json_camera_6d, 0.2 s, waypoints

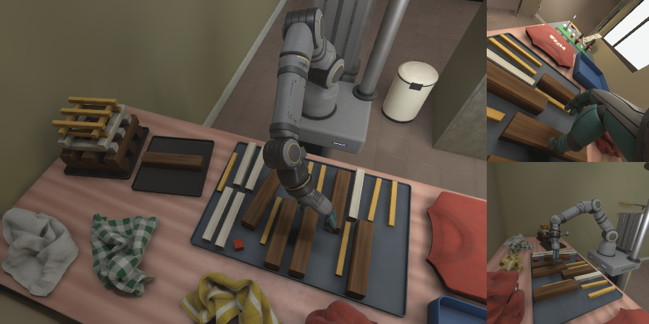R 178 138 751, 3 60 80, 79 47 -39, 53, tips 13 6 105, 18 72 105, 3 72 105. Base. Camera 790, -3 -60 -80
{"arm": {"position": [0.178, 0.138, 0.751], "rotation": [0.607, -0.646, 0.463, 0.794, 0.470, -0.386], "gripper": 0.053, "thumb": [0.013, 0.006, 0.105], "index": [0.018, 0.072, 0.105], "middle": [0.003, 0.072, 0.105]}, "base": [0.000, 0.000, 0.000]}

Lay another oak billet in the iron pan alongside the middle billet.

{"arm": {"position": [0.240, 0.171, 0.732], "rotation": [0.468, -0.714, 0.521, 0.883, 0.357, -0.304], "gripper": 0.053, "thumb": [0.013, 0.006, 0.105], "index": [0.018, 0.072, 0.105], "middle": [0.003, 0.072, 0.105]}, "base": [0.000, 0.000, 0.000]}
